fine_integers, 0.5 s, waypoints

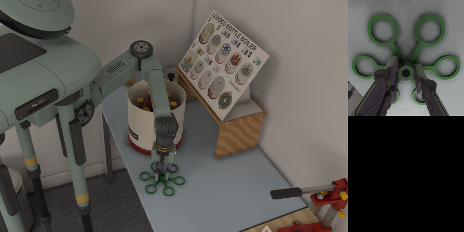R 373 -293 766, 0 0 -100, 49 -87 0, 24. Base. Camera -390 -830 1810, 65 43 -63, 59 -81 6
37308,-29291,76575,-30372,-7940,2,2357,0,0,0

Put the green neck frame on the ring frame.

37228,-29072,94728,-30377,-7944,-8,1457,-7,-6,0
